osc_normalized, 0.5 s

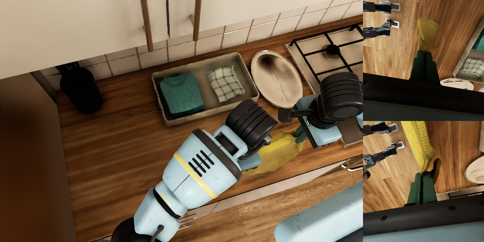R 432 -55 1270, -1 0 -100, 100 -1 -1, 2. L 430 132 1270, 0 0 -100, 100 1 0, 2. Base. Camera 265 317 1944, 40 -13 -91, -29 -96 1

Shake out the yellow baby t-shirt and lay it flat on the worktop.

[0.000, 0.000, 0.000, 0.000, 0.000, 0.000, 1.00, 0.000, 0.000, 0.000, 0.000, 0.000, 0.000, 1.00, 0.000, 0.000, 0.000]
